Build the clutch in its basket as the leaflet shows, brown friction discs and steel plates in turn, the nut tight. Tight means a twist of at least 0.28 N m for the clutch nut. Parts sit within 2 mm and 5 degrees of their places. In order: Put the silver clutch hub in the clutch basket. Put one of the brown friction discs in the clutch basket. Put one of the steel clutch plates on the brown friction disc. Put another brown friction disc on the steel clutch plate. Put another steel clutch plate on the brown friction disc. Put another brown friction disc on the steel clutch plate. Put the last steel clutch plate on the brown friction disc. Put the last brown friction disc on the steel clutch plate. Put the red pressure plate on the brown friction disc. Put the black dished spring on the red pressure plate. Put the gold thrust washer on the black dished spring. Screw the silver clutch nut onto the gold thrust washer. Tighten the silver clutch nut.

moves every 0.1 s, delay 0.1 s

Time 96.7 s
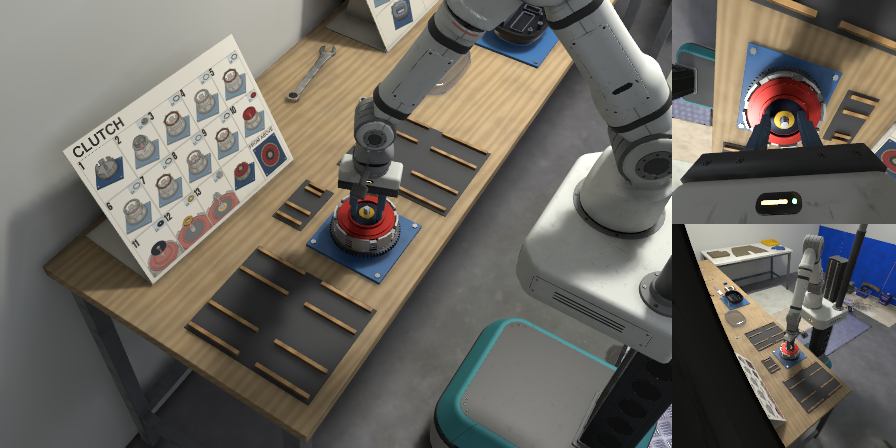C550 R523760472500600500402500521038e580623465

R502487504
R504483517500498500500
R506485533500497500496
R507489547500496500500
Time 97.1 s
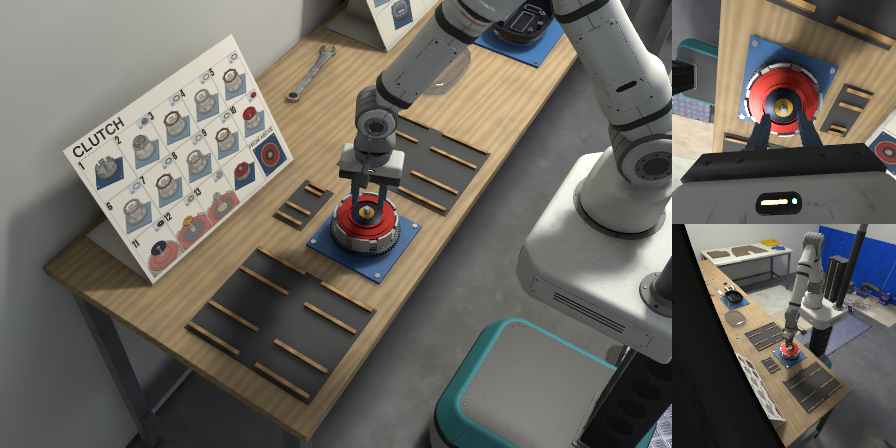C550 R524754476500600500402500519038e583621466

R508494554500495500500
R509498556500495500500
R509500557501495500500
R509500557501496500500
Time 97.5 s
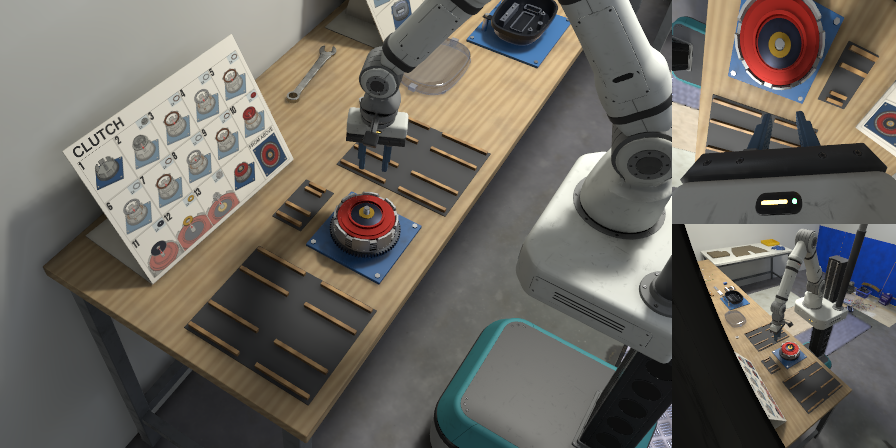C550 R528752501500600500401500511034e587620479

R509500557501496500500
R509500557501495500500
R508500557501495500500
R508500557500496500500
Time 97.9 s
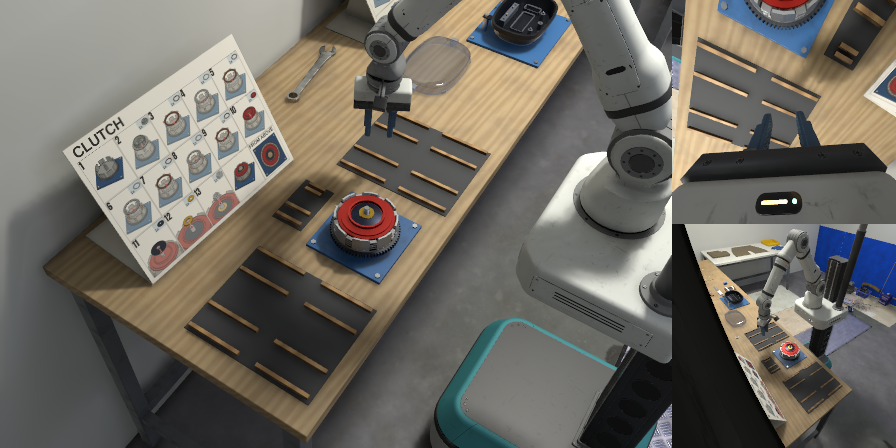C550 R531752522500600500400500505034e589621488

R508502557500496500500
R507504557501495500500
R504507556501495500500
R500513554501495500500
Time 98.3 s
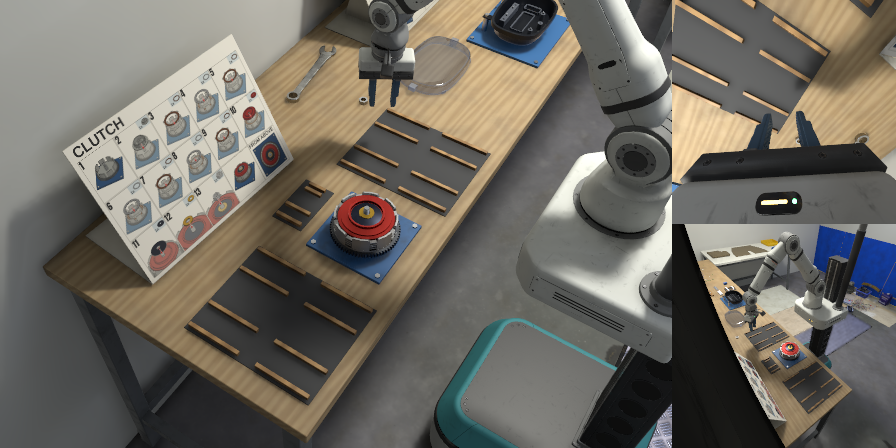C550 R534753546500600500400500499034e590626500

R495519552501496500500
R490526546501496500500
R486530539500496500500
R485530528500496501500
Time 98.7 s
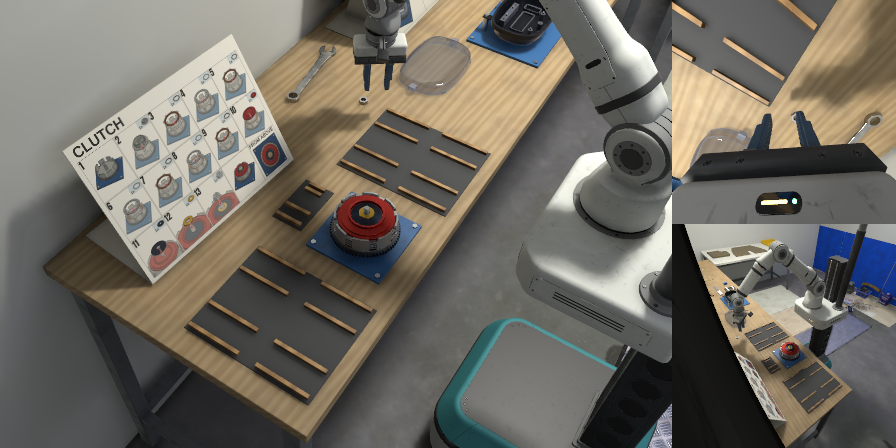C550 R532762567500600500400500493034e586637514

R486527518501497501500
R490520509501498501500
R493513504
R497506502
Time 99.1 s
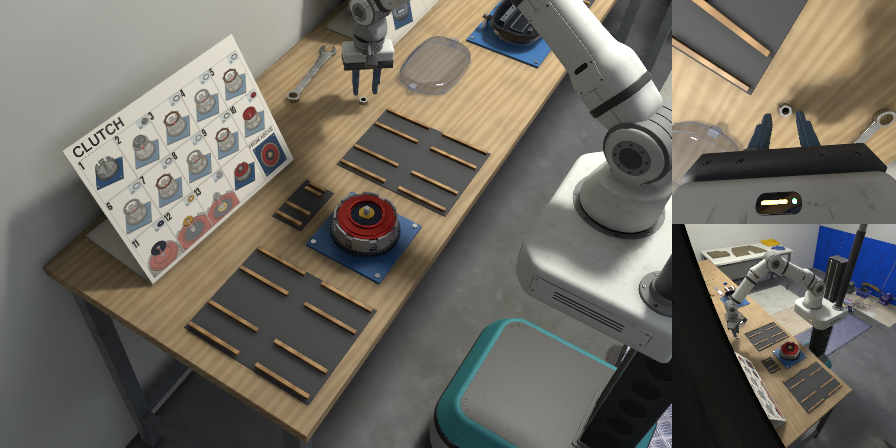C550 R526771574500600500401500489034e581649521

R500503500
hold
hold
R502505497500499500500
R503509494
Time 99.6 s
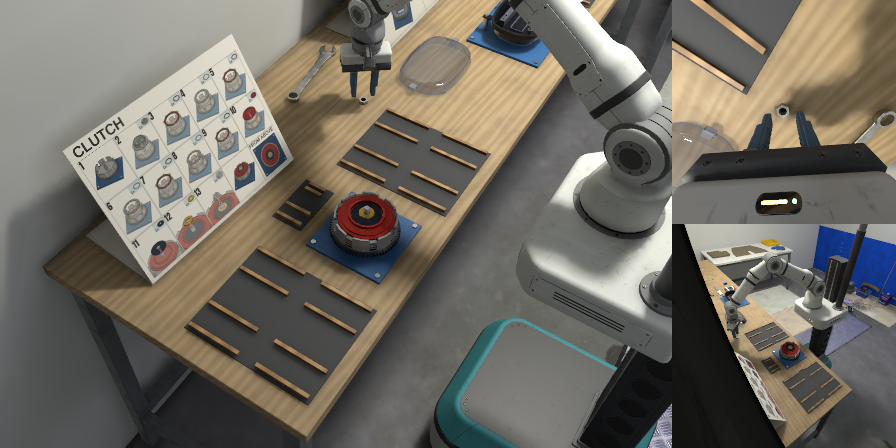C550 R526773575500600500401500489034e580651522

R503512495
R502511498
R502508499
R502504499
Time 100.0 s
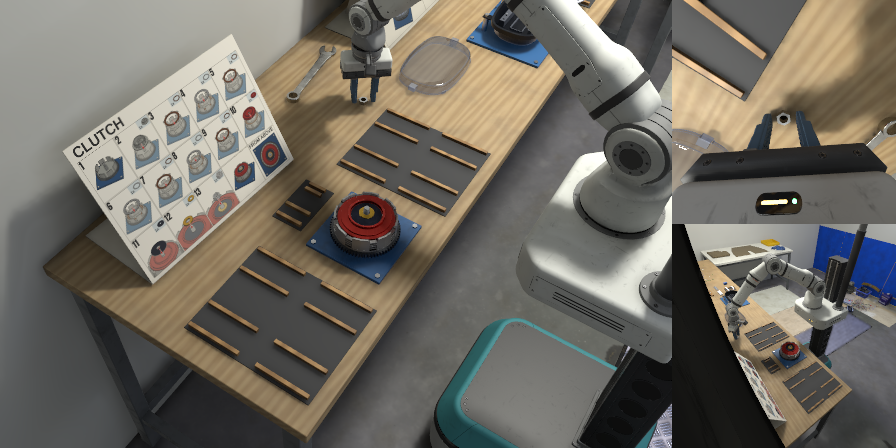C550 R526777573500600500401500488034e579653522

hold
hold
R501501500500500500466
hold
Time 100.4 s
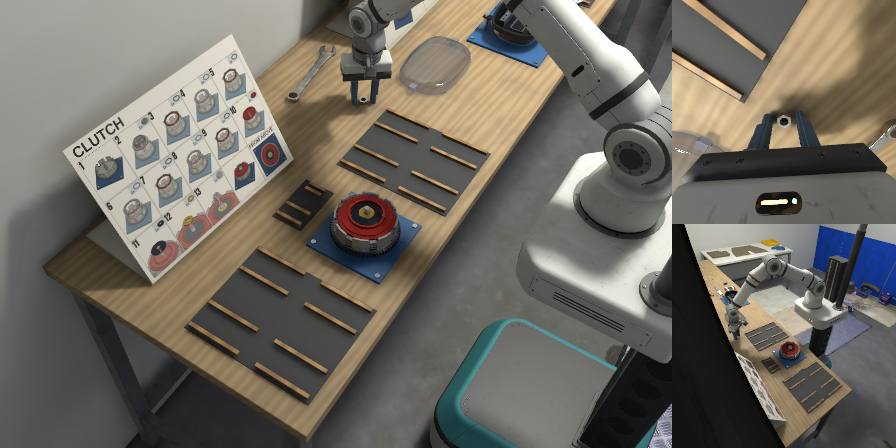C550 R526778573500600500401500488034e578653522

hold
hold
hold
hold
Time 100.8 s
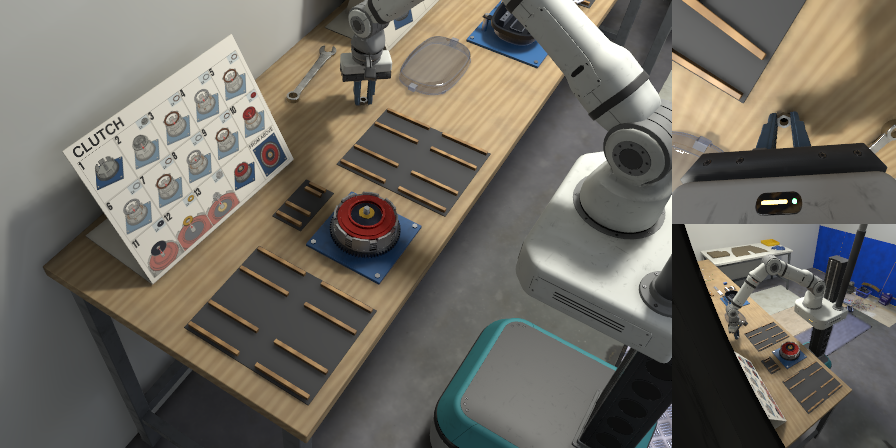C550 R526778573500600500401500488018e578654522

hold
hold
R502493500
R502485499500499500500
R502474495500496500500
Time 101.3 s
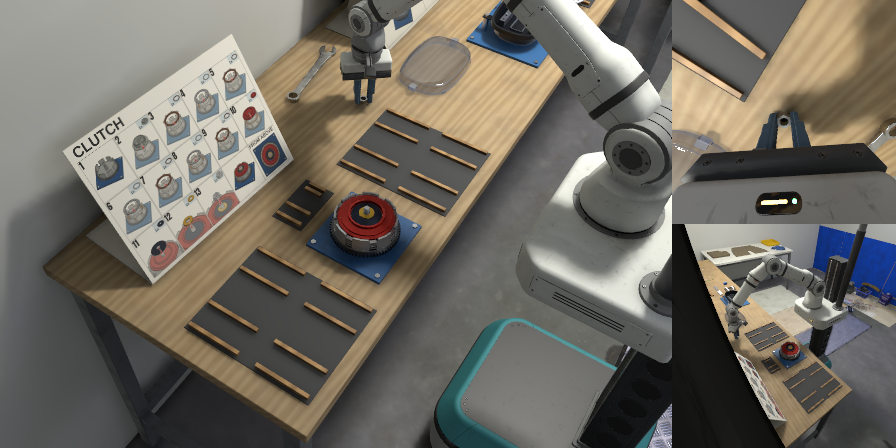C550 R526776573500600500401500488018e579653522

R502468487500492500500
R501468473500488500500
R501474458500485500500
R501482449500484500500
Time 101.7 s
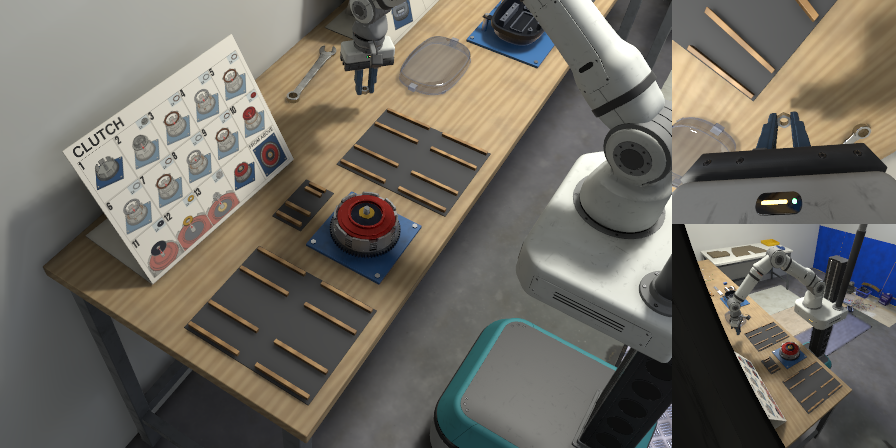C550 R526764565500600500403500475018e582643516

R501488446500484500500
R502493445500484500500
R502495445499483500500
R502495444499483500500
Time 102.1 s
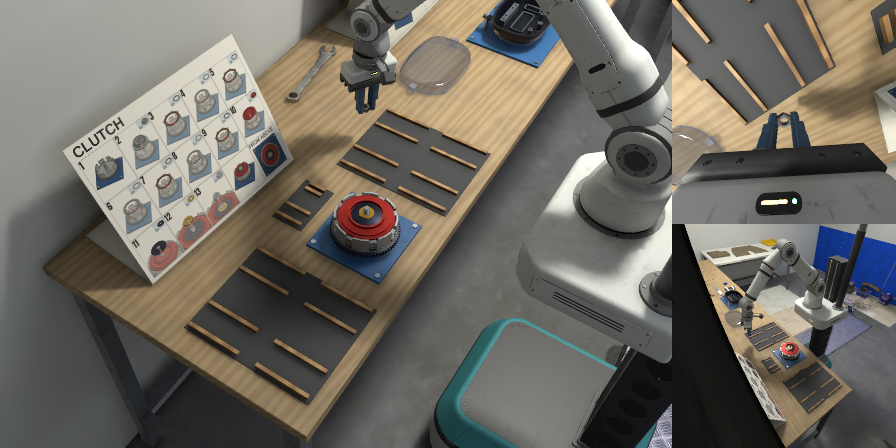C550 R525759543500600501412500452018e583633503

R501494445500484500500
R501494444500484500500
R502495444500483500500
R502495445499483500500
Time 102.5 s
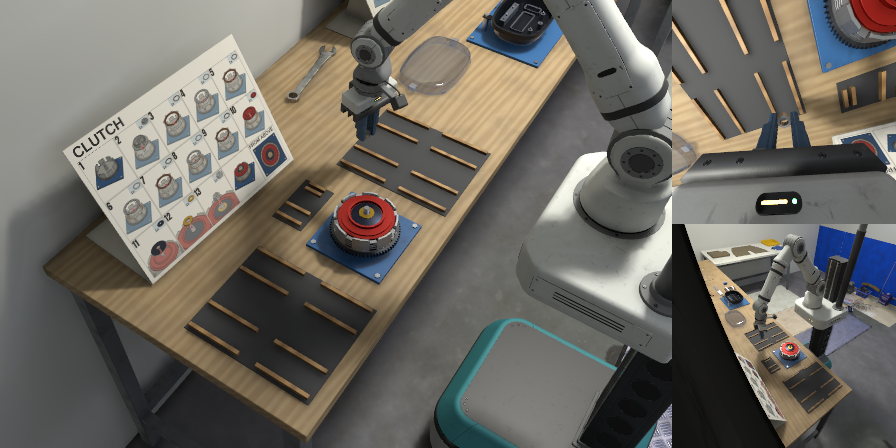C550 R524756520500600501426500433018e583626491

R501495445499484500500
R501495445499484500500
R502495444500484500500
R502495446500484500500
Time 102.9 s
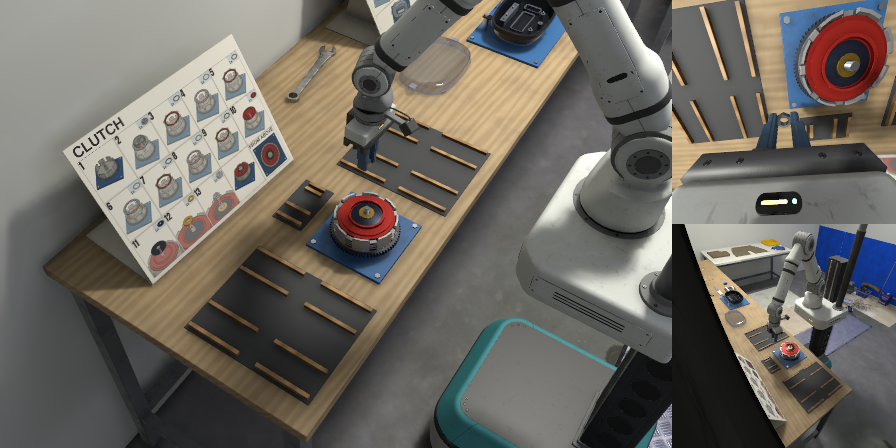C550 R524754497500600500444500417018e584622479

R501495450500485500500
R501496457499487500500
R502497465499490500500
R502497476499493500500
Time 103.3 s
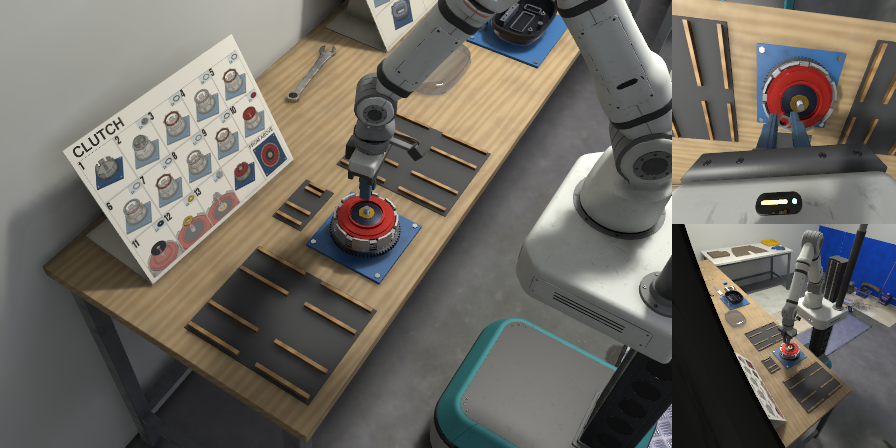C550 R523752477500600500462500407018e585619468

R501498485500495500500
R501499493
hold
hold
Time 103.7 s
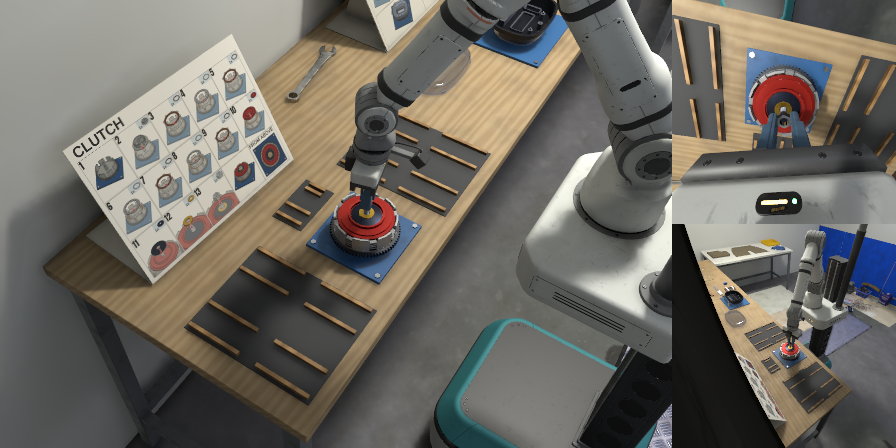C550 R523752472500600500468500405018e586619465

R502501500
hold
R501503500
R501505501
R501507501
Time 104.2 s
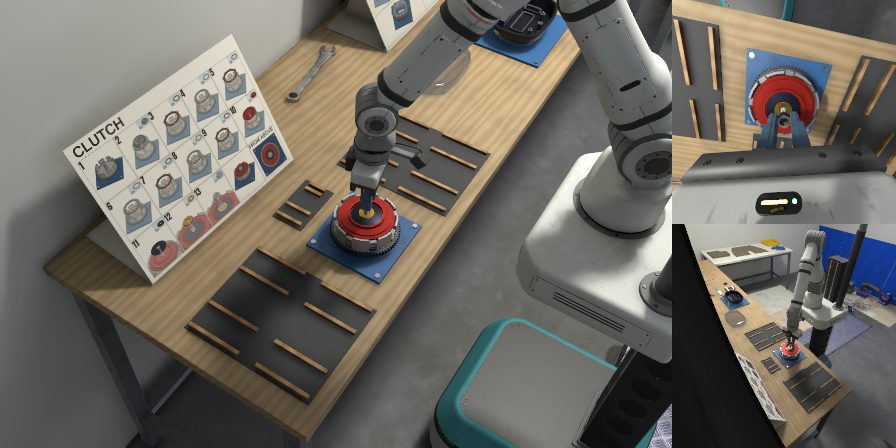C550 R523752472500600500468500405018e585619465

R501507500
R502507499
R502507499
R502506500
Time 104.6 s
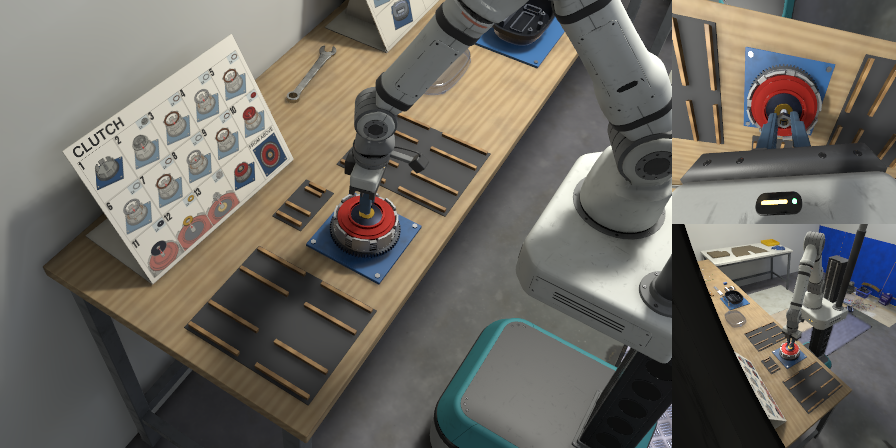C550 R523755472500600500468500405018e583620465

R502505500
R502504500
R501503500500504500500
R501502500500523500500
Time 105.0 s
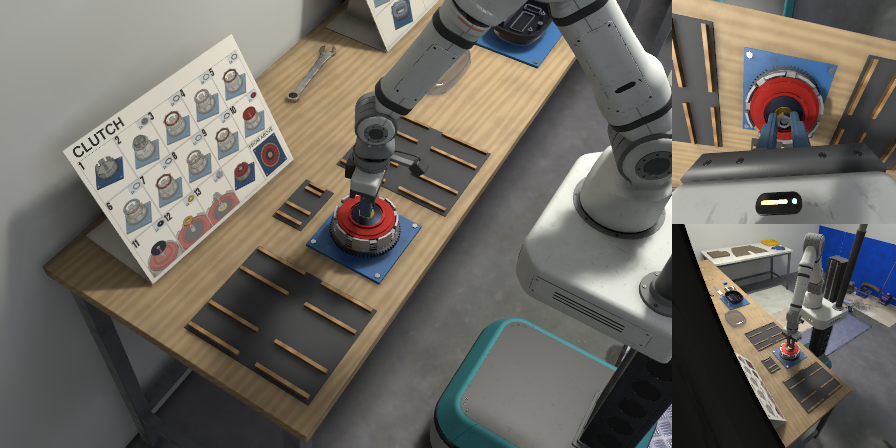C550 R523757472500600500468500405018e582621465

R501502500500544500500
R501502500499555500500
R501502501499557500500
R501502501500558500500
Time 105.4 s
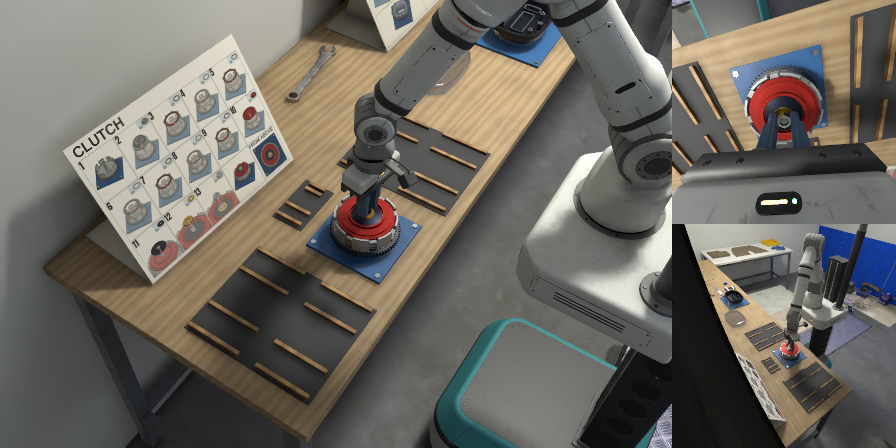C550 R523757472500600500425500434018e582622465

R502502501500558500500
R502502501500558501500
R502502501500558500500
R503502501499558500500
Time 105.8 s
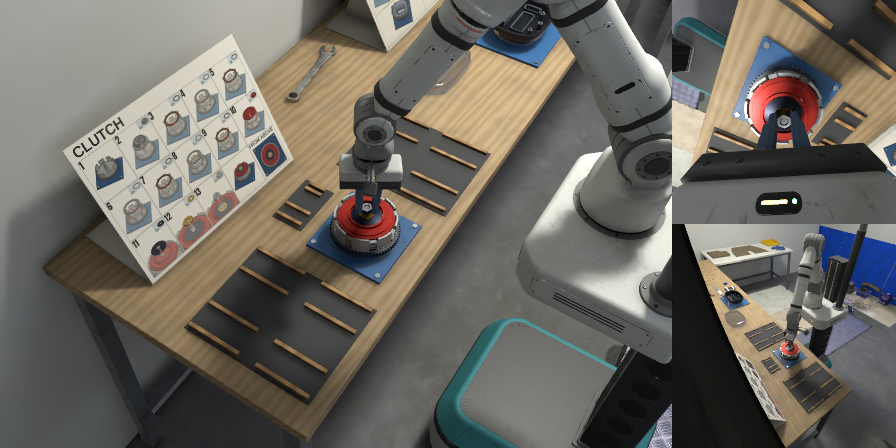C550 R523757472500600500402500520018e581622465

R503502501499558501500
R504502501500557500500
R504502501500557500500
R504502500500558500500
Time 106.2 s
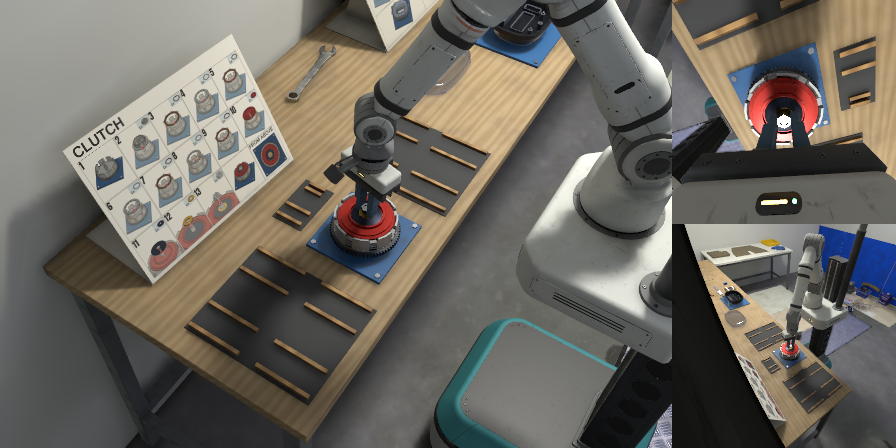C550 R523757472500600500440500580018e582622465

R504502500499558500500
R504502500499558500500
R504502499499558500500
R504501499499558499500
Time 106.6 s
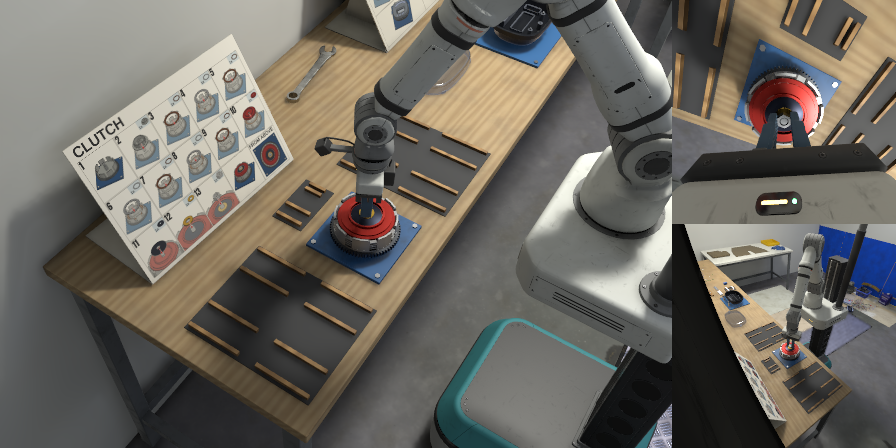C550 R522757472499600501518500598018e582622465

R504501499499558500500
R504501499499558500500
R504501498498558500500
R503501498498558500500
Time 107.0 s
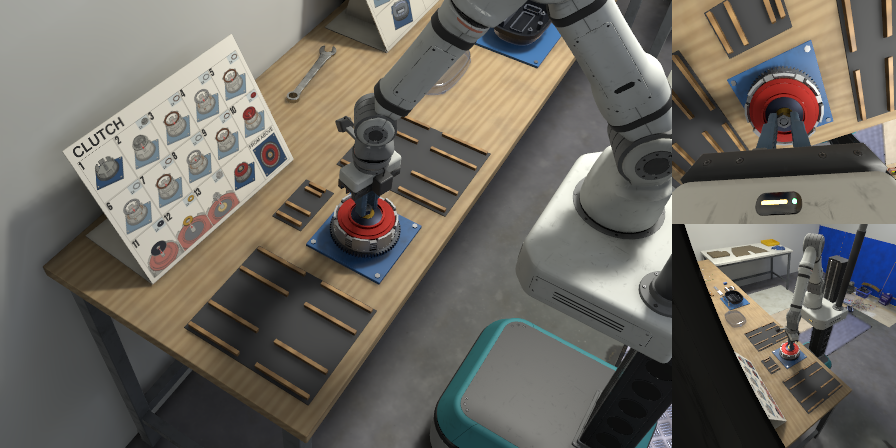C550 R523757472500600501584500554018e582622465

R503501498499558500500
R503501498499558500500
R503501498499558501500
R502501498499558501500
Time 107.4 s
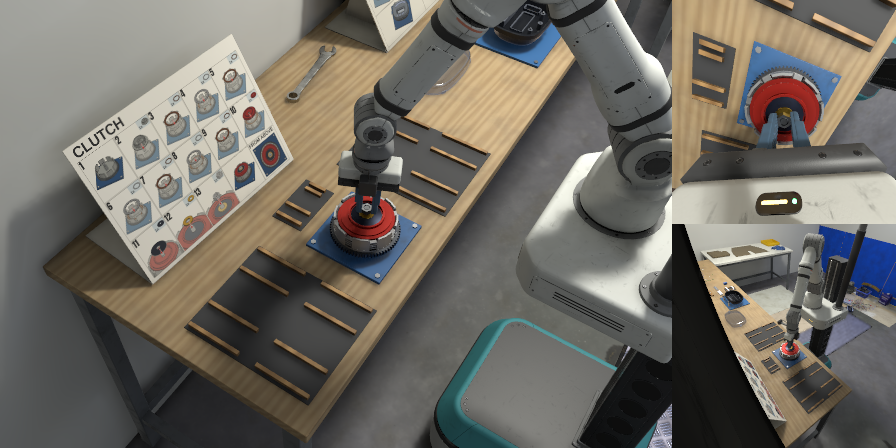C550 R523757472500600501597500474018e581622465

R502501498499558501500
R502501498499558501500
R501501499499554501500
R501501499499535501500
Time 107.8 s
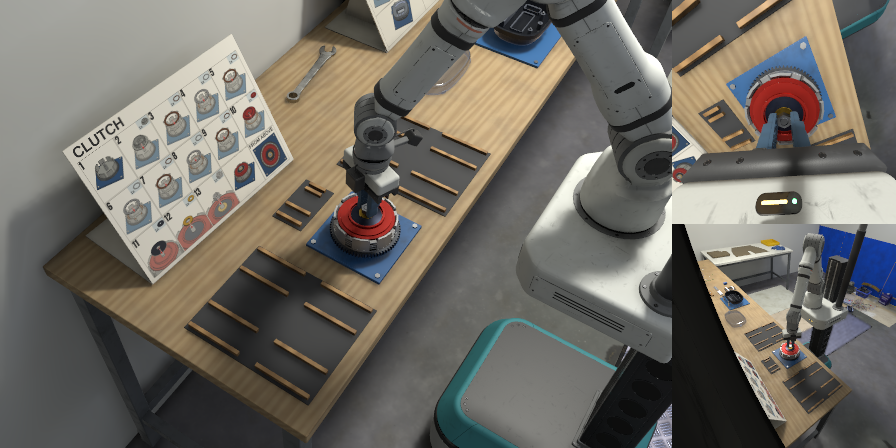C550 R523757472500600501546501411018e581622465

hold
hold
hold
R501501499500500500510
R501501499500500500509
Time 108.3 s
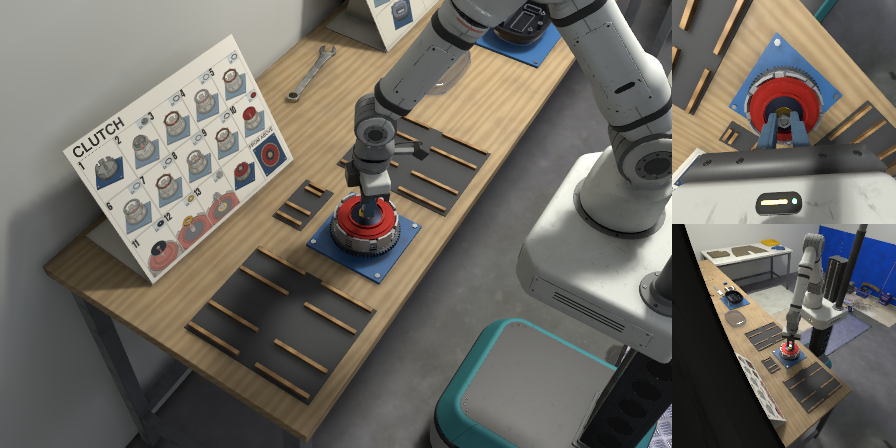C550 R523757472500600500518500402018e581622465

hold
hold
R502500500500488500500
R502500500500467500500
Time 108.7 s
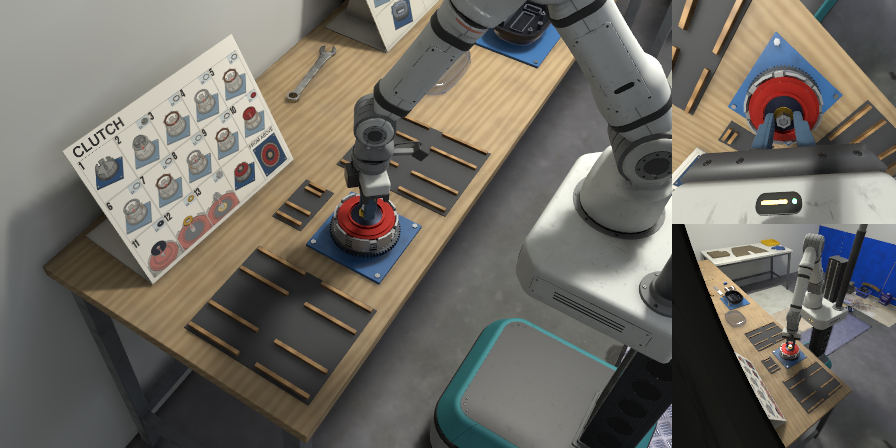C550 R523758472500600500518500402027e581622465

R502500500500451500500
R502500500500445500500
R501500500500444500500
R501500500501444501500
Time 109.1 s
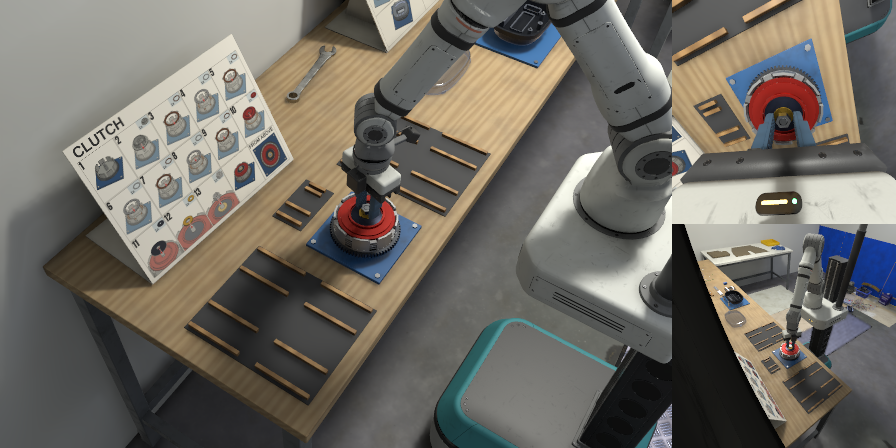C550 R523758472500600500570500429027e581622465

R501500500501444501500
R502500499501444500500
R502500499500445499500
R502500500500445499500
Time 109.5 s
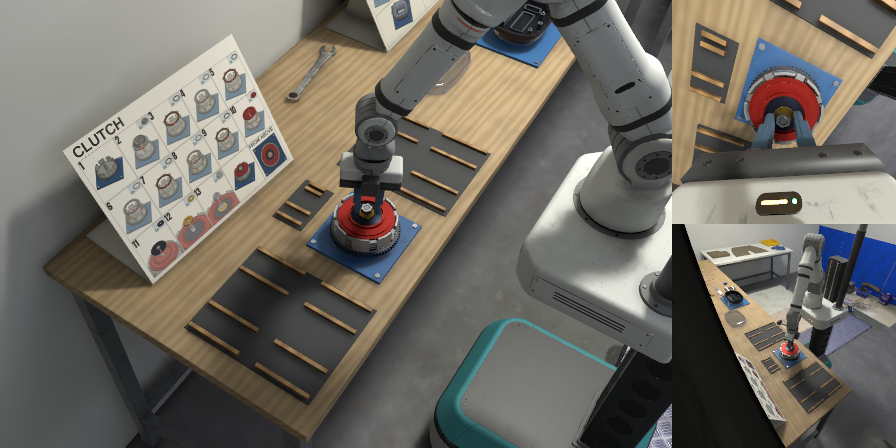C550 R523757472500600500600500502027e582622465

R501500500500444500500
R501500500501444501500
R501501499501444500500
R502501499501444500500
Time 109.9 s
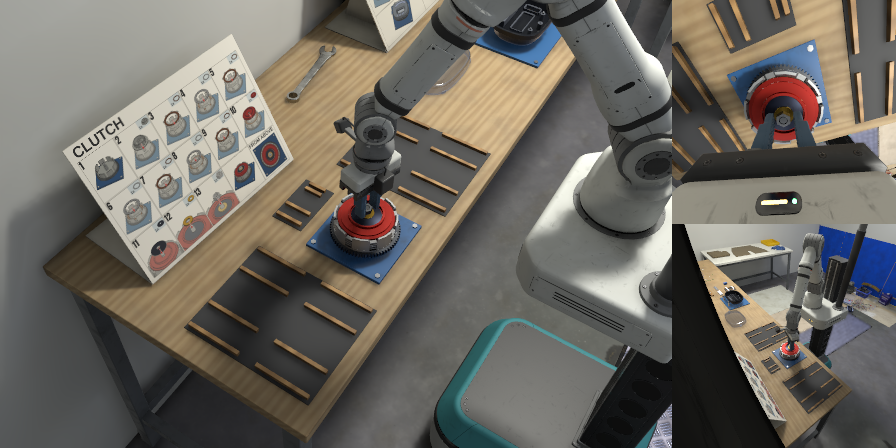C550 R523757472500600500568500573027e582622465

R502501500500444500500
R502500500500445500500
R502500500501445500500
R501500499501444500500
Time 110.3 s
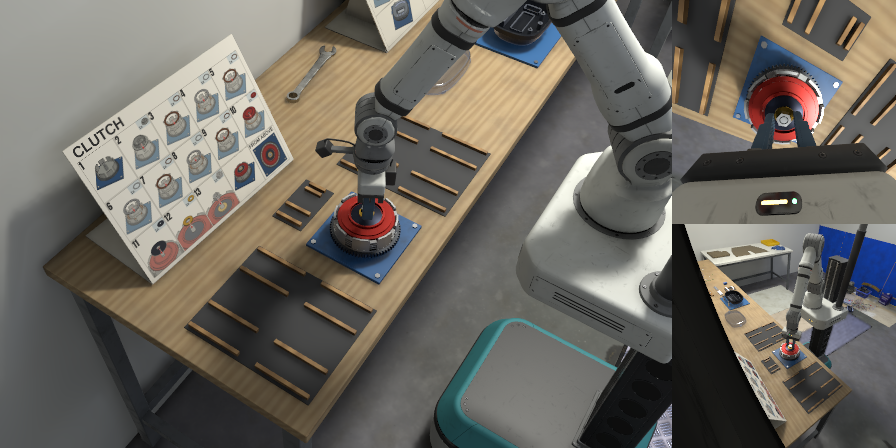C550 R523758472500600500494500600027e581622465

R501500500501444500500
R501500500501444500500
R502500500500444500500
R502500500500445500500
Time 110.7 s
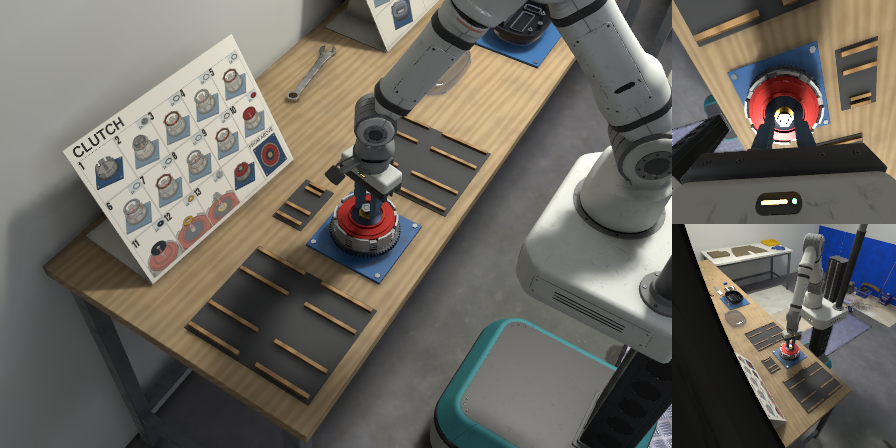C550 R523757472500600500424500565027e581622465

R501500500501445500500
R501501500501444500500
R501501499500444500500
R502500500500445500500
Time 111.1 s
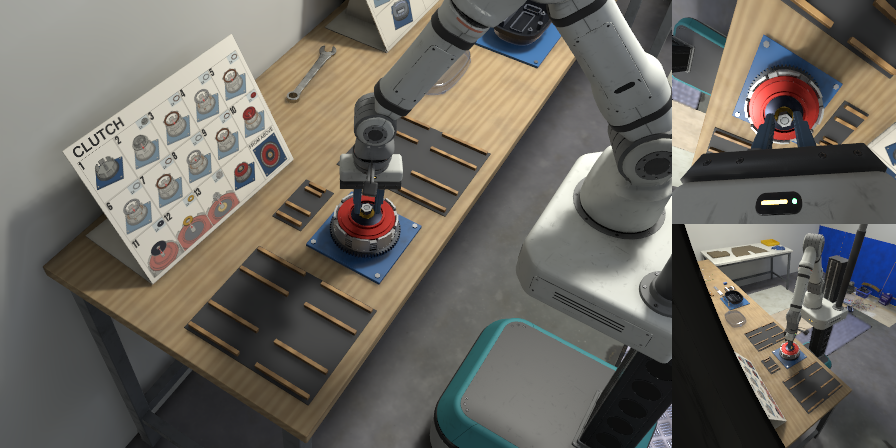C550 R523757472500600500401500490027e581622465

R502500500500456501500
R502500499500477501500
hold
R501500500
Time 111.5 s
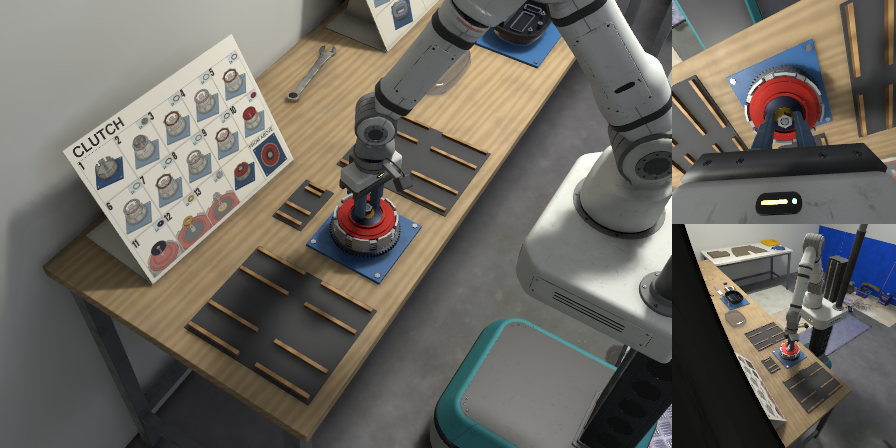C550 R523757472500600500423500436027e582622465

hold
R501501500500501500473
hold
hold
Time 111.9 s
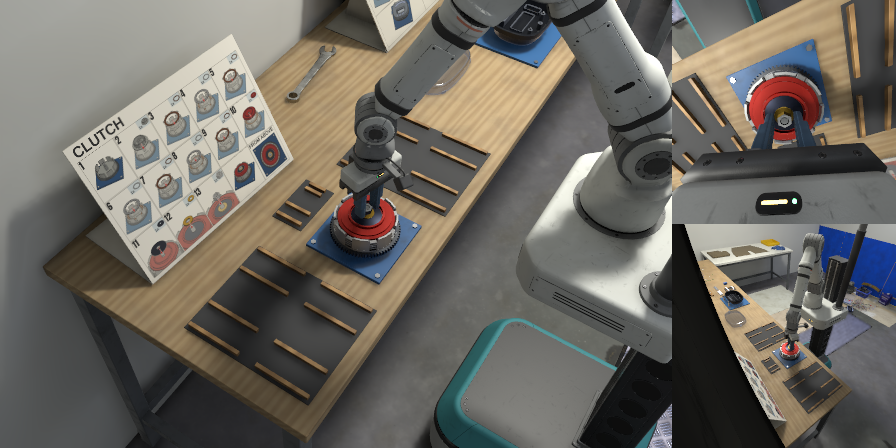C550 R523757472500600500423500436025e582622465

hold
hold
hold
R502500500500512500500
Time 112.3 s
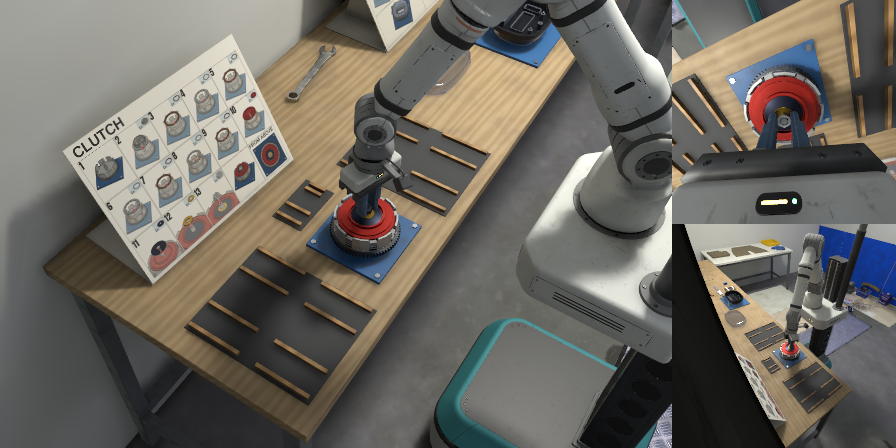C550 R523758472500600500423500436018e581622465

R502500500500533500500
R502500500500549500500
R502500500500555500500
R502500500500556500500
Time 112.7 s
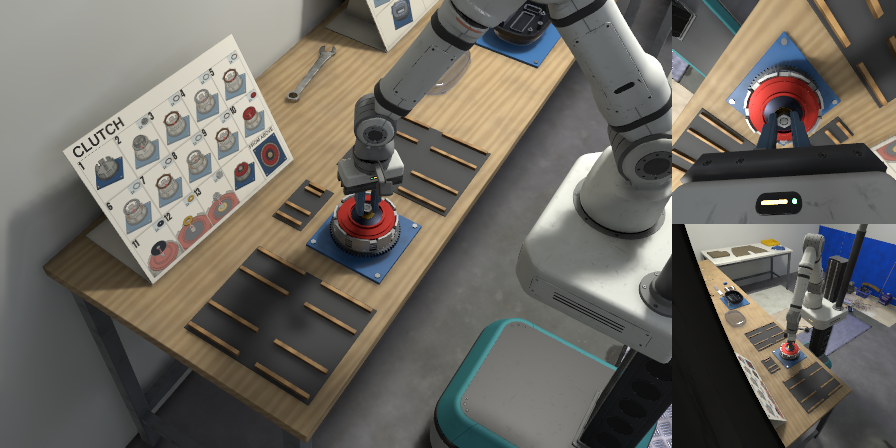C550 R523758472500600500402500481018e581622465

R502500500499556500500
R502500500499556500500
R502500500499556500500
R502500500500556500500
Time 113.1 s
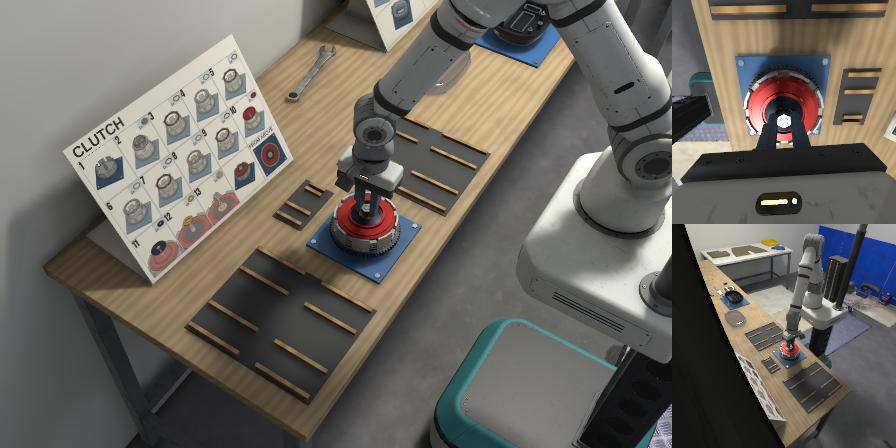C550 R523758472500600500418500558018e581622465

R502500500500556500500
R502500500499556501500
R502500500499556501500
R503500500499556500500
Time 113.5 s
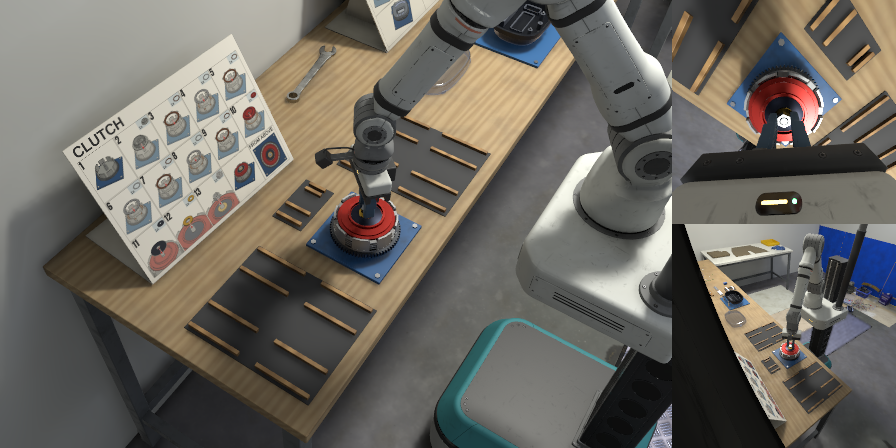C550 R523758472500600500486500599018e581622465

R503500500499556500500
R503500500499556500500
R503500500499556500500
R503500500499556500500
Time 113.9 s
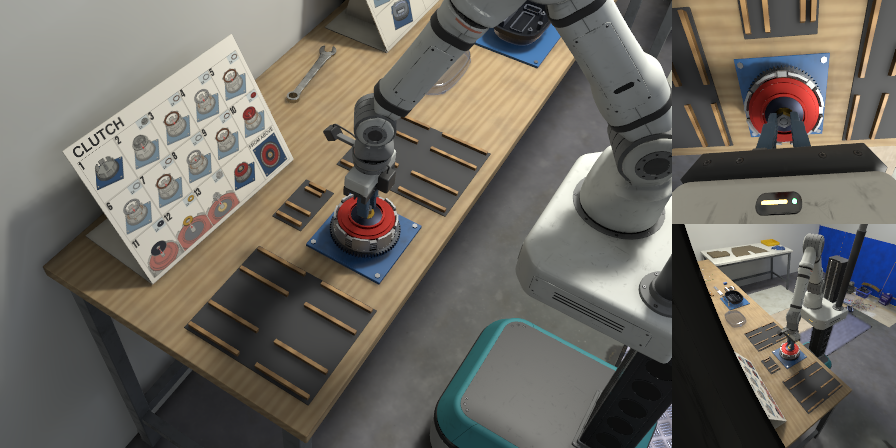C550 R523758472500600500562500579018e581622465

R503500500499556500500
R503500500499556500500
R503500500499556500500
R503500500499556500500
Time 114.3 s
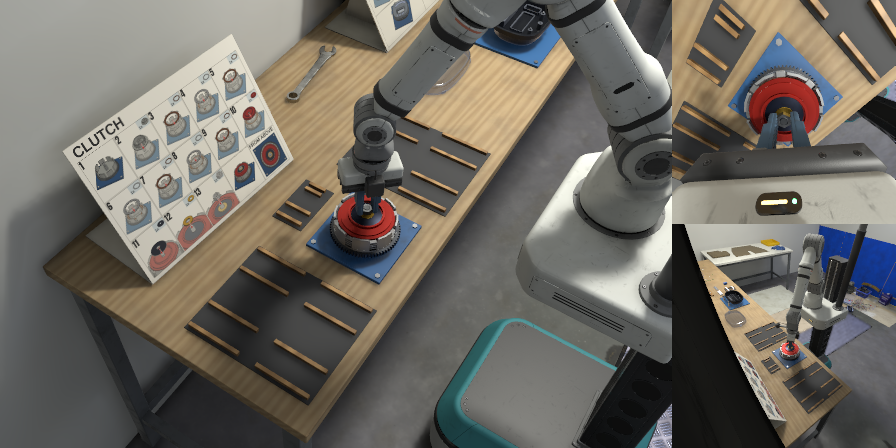C550 R523758472500600500600500510018e581622465

R502500500499556501500
R502500500500556501500
R502500500500556500500
R502500500499556500500
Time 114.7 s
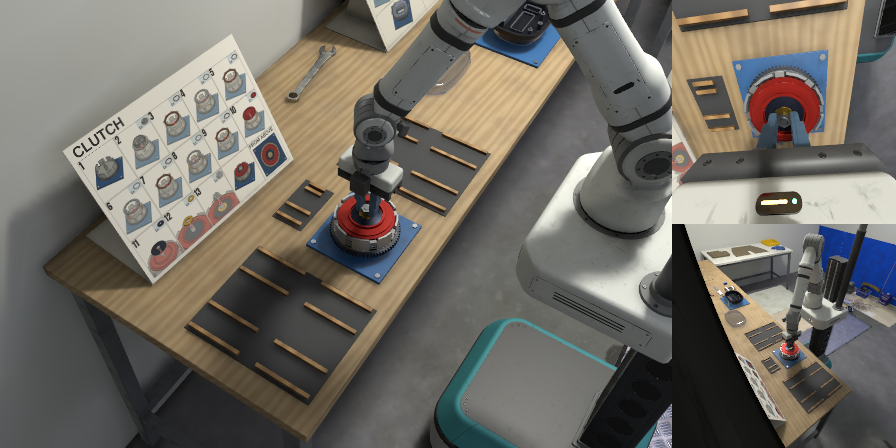C550 R523758472500600500576500435018e581622465

R502500500500556501500
R502500500500544500500
R502500500500522500500
hold
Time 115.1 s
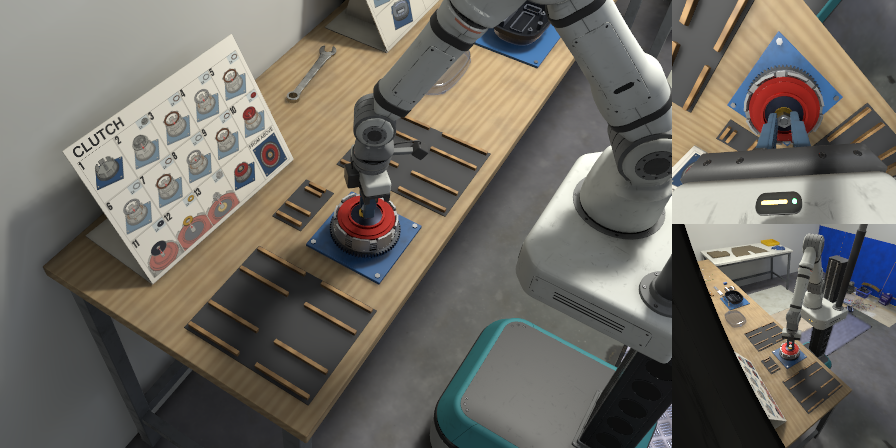C550 R523758472500600500517500401018e581622465

hold
R502500500500500500510
R502500500500500500509
hold
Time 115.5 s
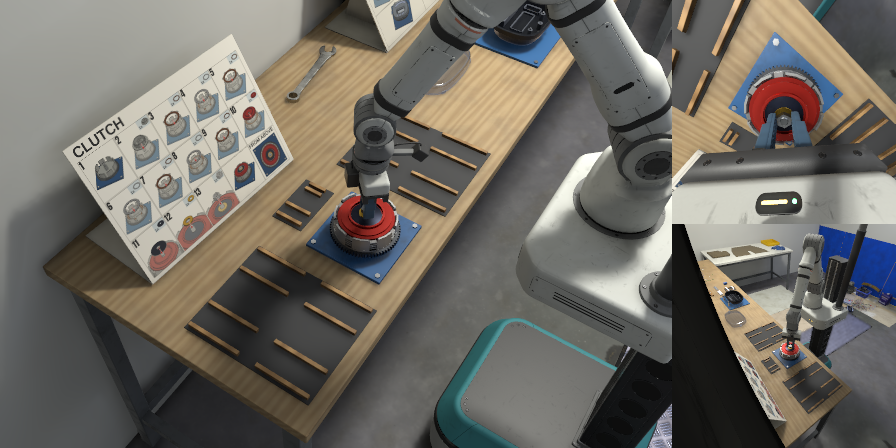C550 R523758472500600500515500401025e581622465

hold
R502500499500496500500
R502500499500478500500
R501500500500458501500
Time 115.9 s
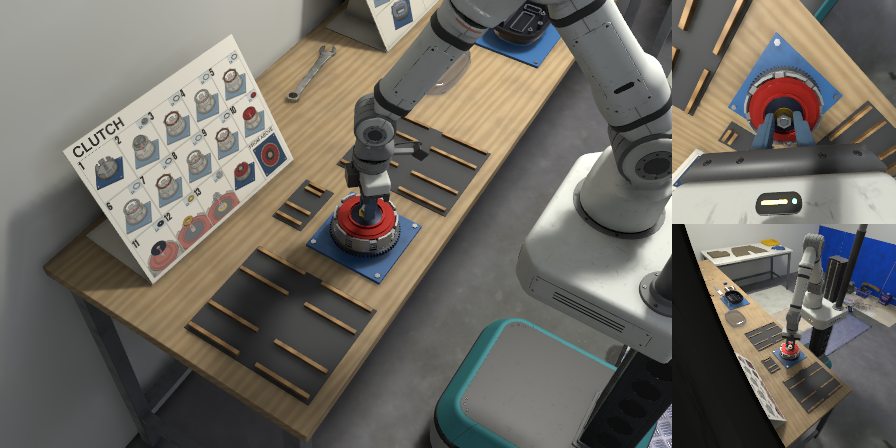C550 R523758472500600500521500402027e581622465

R501500500501447501500
R502500500501444500500
R502500499501444500500
R501501500500444500500
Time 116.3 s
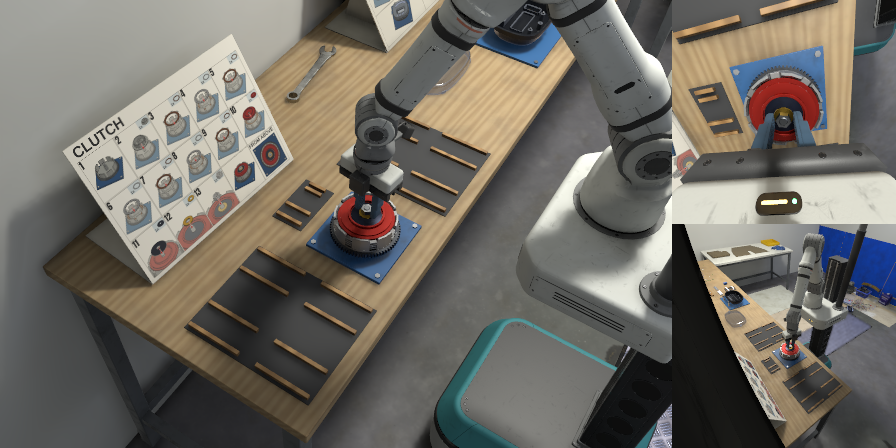C550 R523758472500600500582500443027e581622465

R501501500500444500500
R501500500501444500500
R502500499501445500500
R502500499501445500500
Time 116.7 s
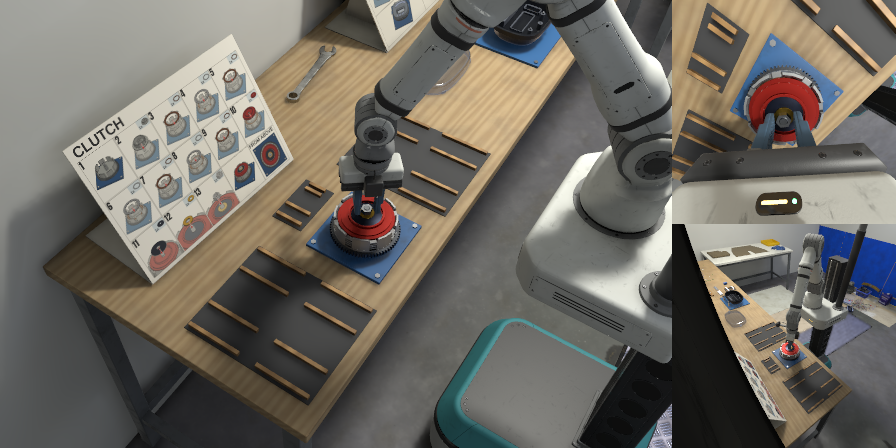C550 R523758472499600500598500520027e581622465

R502500500501444500500
R501500500501444500500
R501500500500444499500
R502501500500444499500
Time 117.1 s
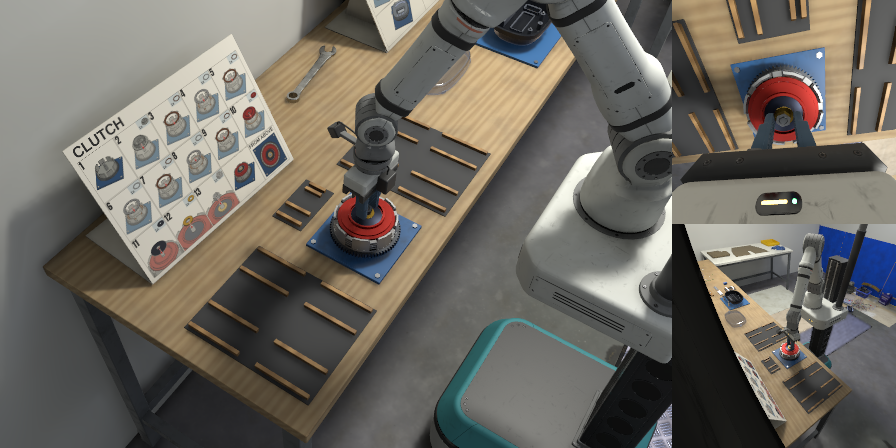C550 R523758472500600500553500585027e581622465

R502501500501445500500
R501500499501445501500
R501500499501444500500
R502500500500444500500
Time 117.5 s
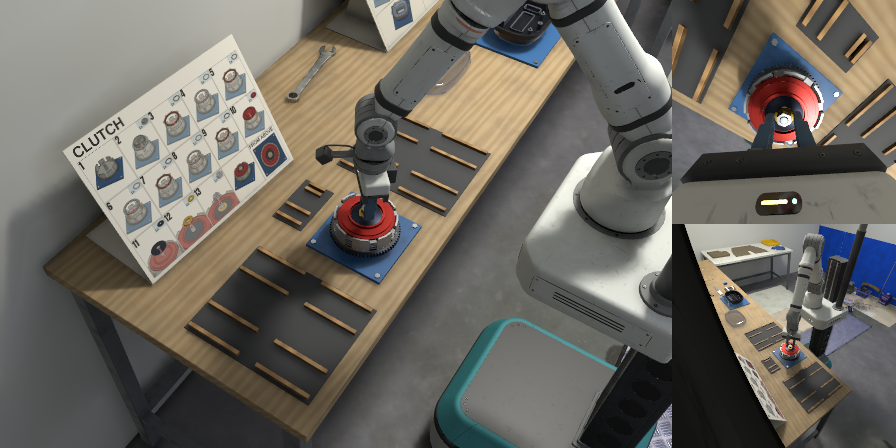C550 R523758472500600500476500597027e581622465

R502500500500444500500
R501500500501444500500
R501500499501444500500
R501501499501445500500
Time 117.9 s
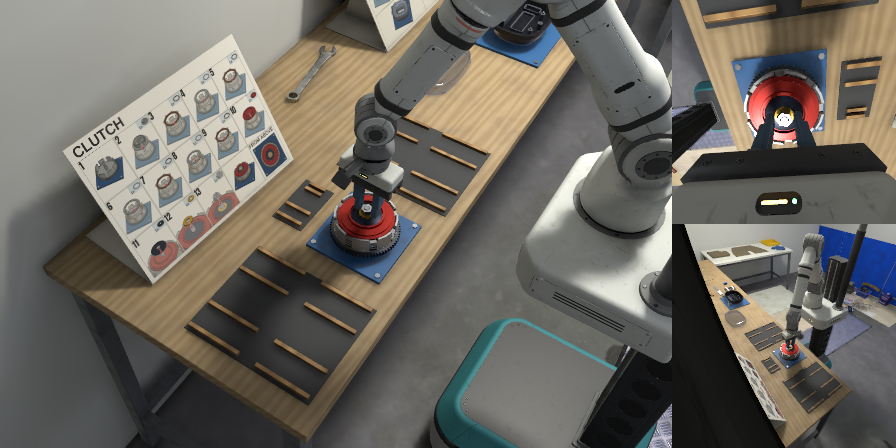C550 R523758472500600500413500550027e581622465

R502501500500445500500
R502500500500444500500
R501500500501444500500
R501500500501448501500
